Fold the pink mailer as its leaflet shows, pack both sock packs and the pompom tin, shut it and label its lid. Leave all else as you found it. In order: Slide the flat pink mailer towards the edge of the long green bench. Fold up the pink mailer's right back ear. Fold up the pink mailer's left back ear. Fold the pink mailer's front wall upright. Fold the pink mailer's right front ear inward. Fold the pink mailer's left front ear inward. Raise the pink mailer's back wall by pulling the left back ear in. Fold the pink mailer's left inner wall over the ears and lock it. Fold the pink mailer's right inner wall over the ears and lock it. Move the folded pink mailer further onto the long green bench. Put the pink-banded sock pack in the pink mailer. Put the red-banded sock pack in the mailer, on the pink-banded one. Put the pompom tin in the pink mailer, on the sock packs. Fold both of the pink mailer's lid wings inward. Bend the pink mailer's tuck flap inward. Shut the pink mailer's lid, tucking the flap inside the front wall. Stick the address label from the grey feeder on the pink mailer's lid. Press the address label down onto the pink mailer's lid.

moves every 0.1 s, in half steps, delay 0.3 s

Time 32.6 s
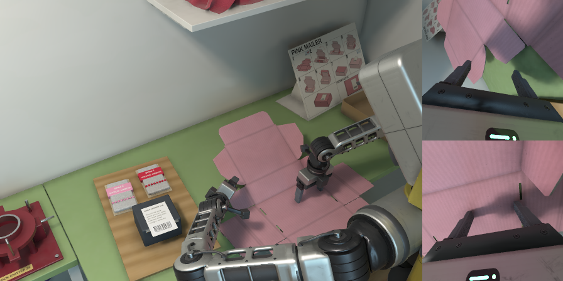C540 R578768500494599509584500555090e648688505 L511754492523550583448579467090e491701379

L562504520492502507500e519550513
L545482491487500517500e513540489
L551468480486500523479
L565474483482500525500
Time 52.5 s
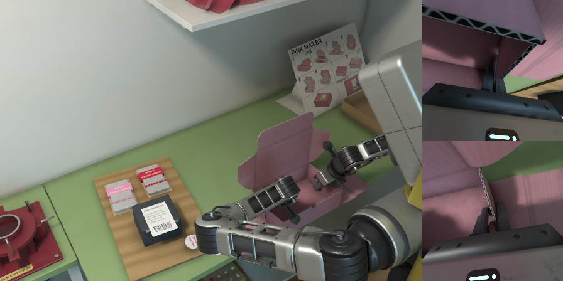C540 R588767509476590536584500555020e669698502 L535764481473586544415500447003e500702407

hold
hold
hold
hold
L500512498496500498528
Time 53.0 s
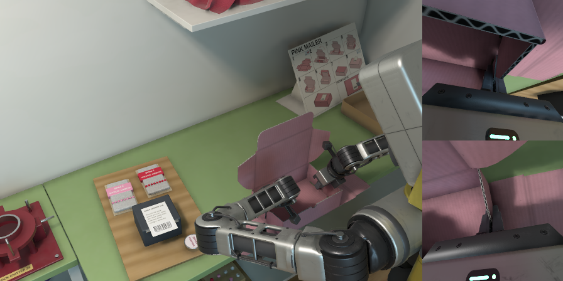C540 R588767509477591536584500554003e669698502 L535764481473586544415500447003e500702407

hold
hold
hold
L502484498
L504454494
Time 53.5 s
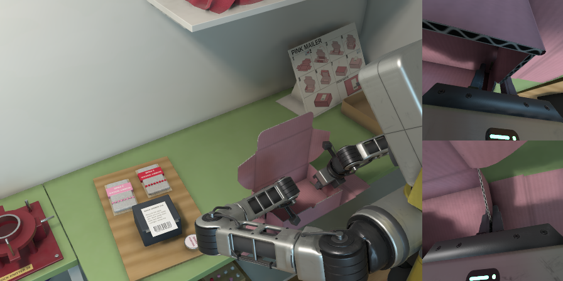C540 R588767509477591536584500554003e669698502 L535766481473587542415500447031e500702407

L505432492500498500500
L507426489498496500500
L503430484492474501500
L496432476482436499500
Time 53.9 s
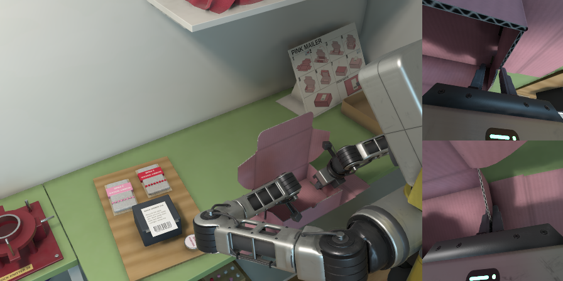C540 R588767509477591536584500554003e669698502 L536759480473587542415500447031e500700407

L489450461476410496500e530470556
L476478442474402494500e514448535
L465502428473402490500e497436508
L465516428477402486500e485450487
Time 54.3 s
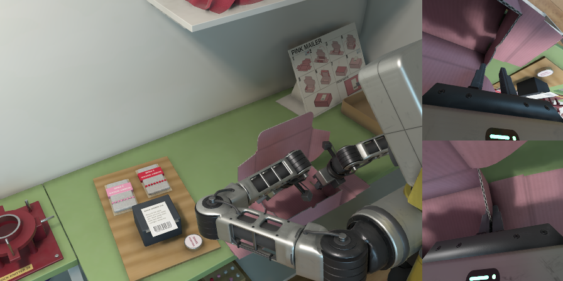C540 R588767509477591536584500554003e669698502 L536743475463590525436495423031e501694412

L467524430481400479500e476482468
L469526432484402477500e466512446
L472524438490402475500
R498510504502500502500 L474524442494402472500
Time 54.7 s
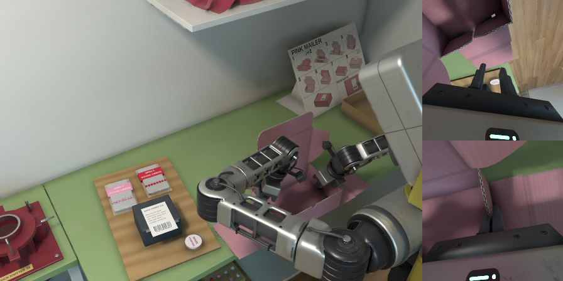C540 R588767509477591536584500554003e669698502 L530744461467593486494483402031e501683415

L474524444498404472469
L472524448504404474500
L471524452508404475500
L469524454512404477500
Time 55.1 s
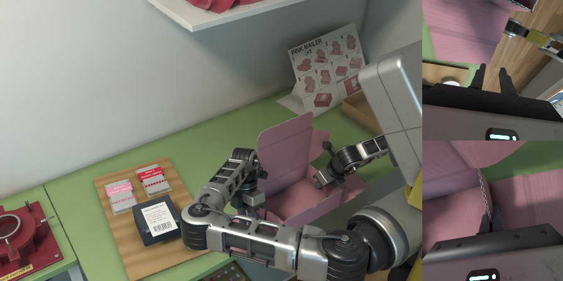C540 R588767509477590536584500554003e669698502 L523749446512594467564468430031e493687400

L467526458517404481500
L463532464521404485500
L464544476525402488500
L469558492526402494500
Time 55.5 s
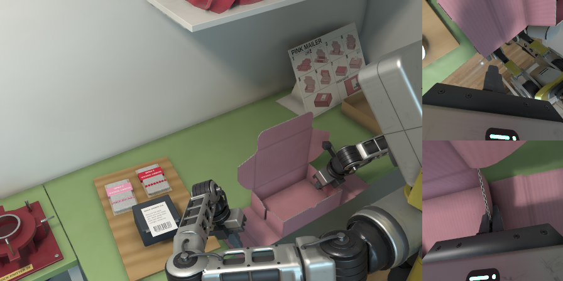C540 R588767509477590536584500554003e669698502 L517755435544590496589456487000e488690371

L480566507520424497500
L497568516512462499500
L516558527e490524535
L535536542e487524547
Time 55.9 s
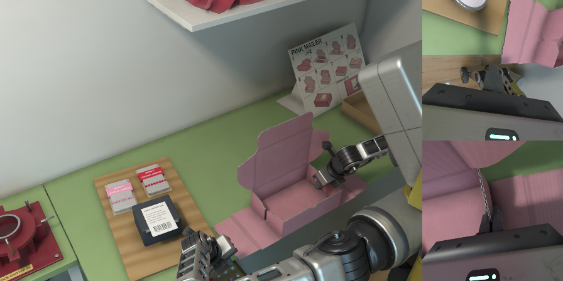C540 R588767509477590536584500554003e669698502 L510765430536583543575447540000e493686344

L537494546502498502500
L528442534504496504500
L522408529506496506500
L531398538510496505500
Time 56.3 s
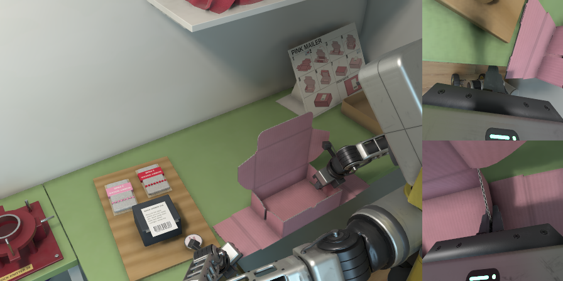C540 R588767509477590536584500554003e669698502 L515775437532581549571445545000e492690349

R498510498 L539410543508494505500
L541422547505494508500
L538432550501496512500
L530440550497498514500
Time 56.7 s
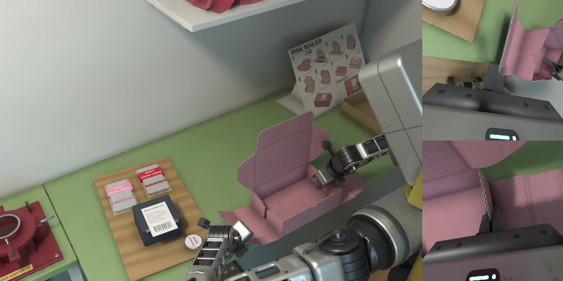C540 R588767510477590536584500554003e669698502 L520756444526580555571446545000e492687348

L526452556493500515500e484500583
L526464562489500519500
L522476553491500517500
L512488525495500508500
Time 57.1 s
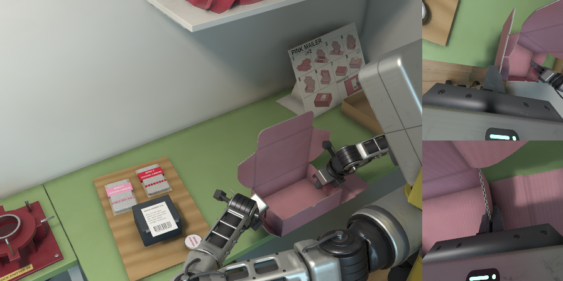C540 R588767510477590536585500553003e669698502 L528742454517582555574453548000e490687356

L500498506
hold
hold
hold
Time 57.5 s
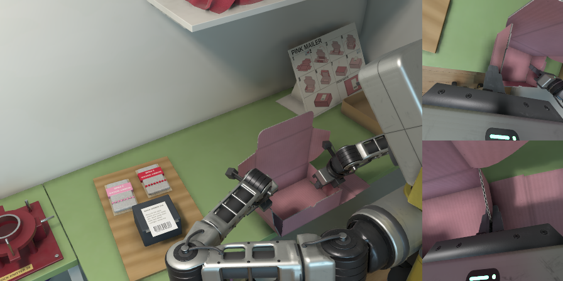C540 R588767510477590536585500553003e669698502 L531737462509586550578463550000e488687374

hold
L500502500
L500504500
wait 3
L508498528495500510510
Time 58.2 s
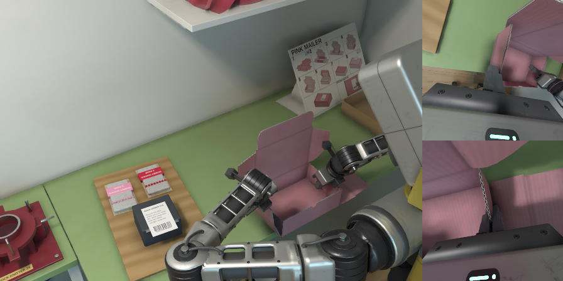C540 R588767510477590536584500554003e669698502 L531738462509586550578463550000e488687374

L516494553487500519525
L530496554484500525500
L539504537484500527520
L536512526482500529500
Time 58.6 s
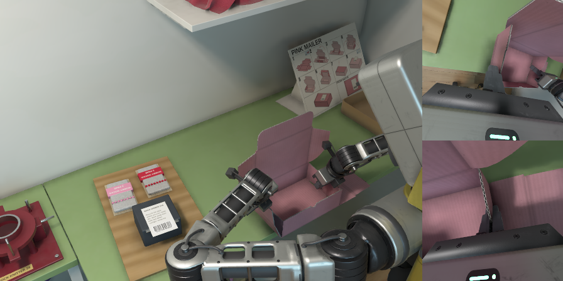C540 R588767510477590536584500554003e669698502 L532738464506587549579466551000e488688378

L525518518482500527513e536488586
L517526513489500519500
L513534509495500508505
L506540506
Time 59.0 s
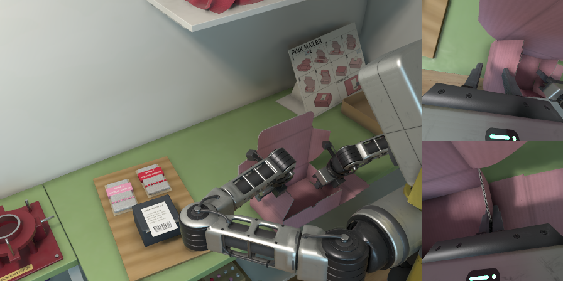C540 R588767510477590536584500554003e669698502 L539738473488592537584489553045e494686402

L504542504
L502540502
L504534504500500500495
L504534506
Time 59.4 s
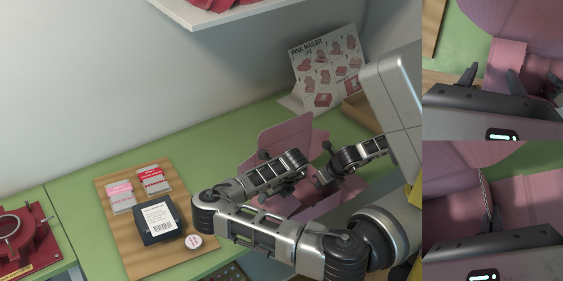C540 R588767510477590536584500554003e669698502 L542743475480593532584500554062e498688410

L505546508496500502489
L503542508
L496534504500500500491
L490530501
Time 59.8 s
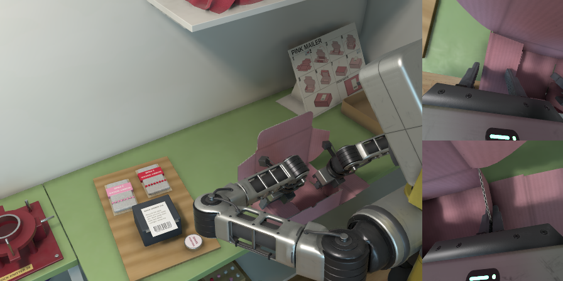C540 R588767510477590536584500554003e669698502 L543751476480592533584499554057e500691411

L490530501
L484534507506500504500
L481534511511500507491
L478522508508500505500e498504494
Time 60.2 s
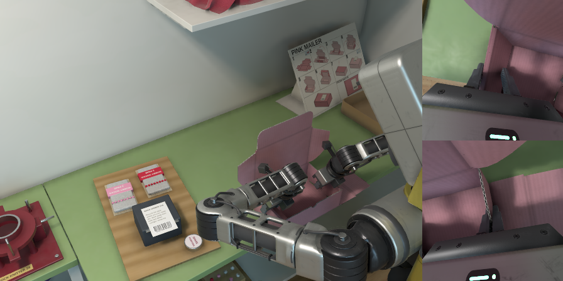C540 R588767510477590536584500554003e669698502 L543758477480593532584500554039e501695412

L478510502
L478506500500498502469
hold
hold
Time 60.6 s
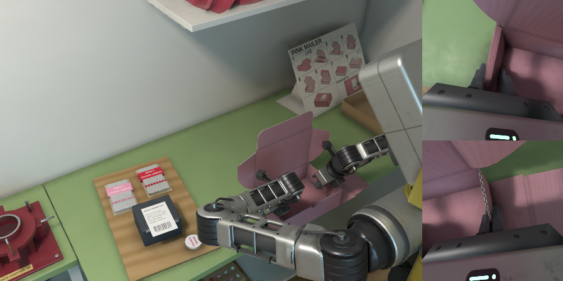C540 R588767510477590536584500554003e669698502 L540764478478590537585499553031e501698410

hold
hold
hold
hold
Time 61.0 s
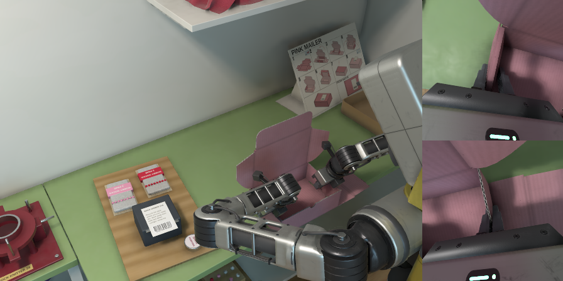C540 R587767509477590536585500553003e668698502 L539764478479590539585497553023e499697408

hold
R504516500 L492502499500498502500
R504518500 L492500499504500496500
L492498499504500494500
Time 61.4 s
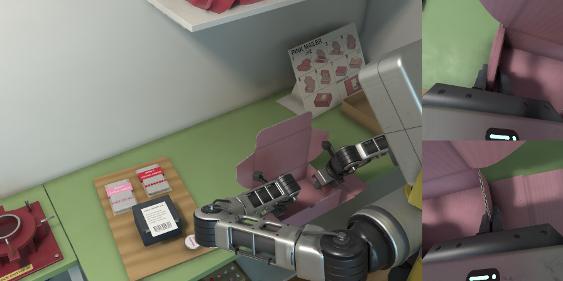C540 R587767509477590536585500553003e668698502 L538764478479590539585497553022e499697408

L492498499502500496500
R504520502 L492498499498500502500
R506520502 L492496499495500508500
L490496499495498508500
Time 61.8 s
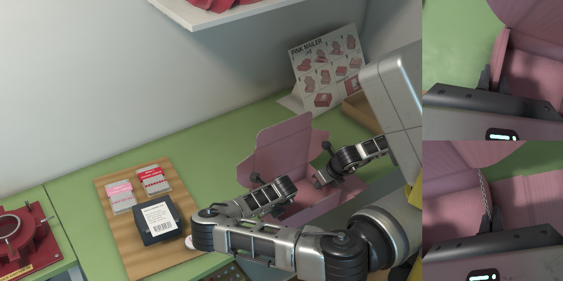C540 R587767509477590536584500554003e668698502 L538764477482589541585492553013e498697405

L490496499495498508500
hold
hold
hold
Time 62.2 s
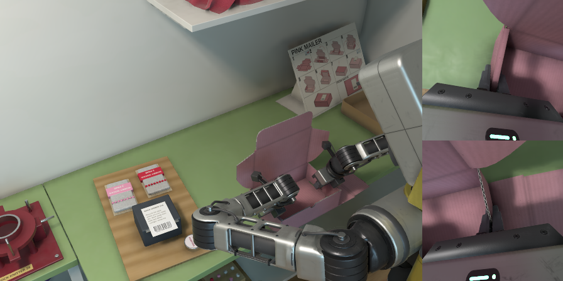C540 R587767509477590536584501554003e669698502 L537764477479590539585497553011e499697407

L490504501495500508500
L488510499489500517510
L488510499489498515509
L494506500495498508500
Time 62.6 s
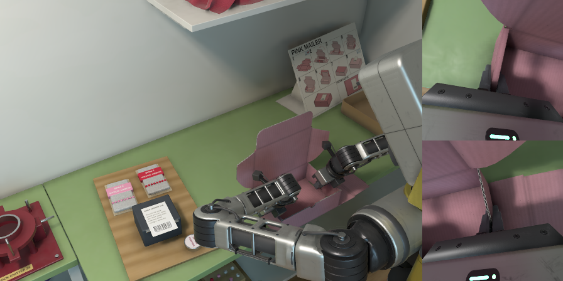C540 R587767509476590536584501554003e669698502 L537764477477590537585500553009e499697408

hold
L496504502
L496510504
L494516504
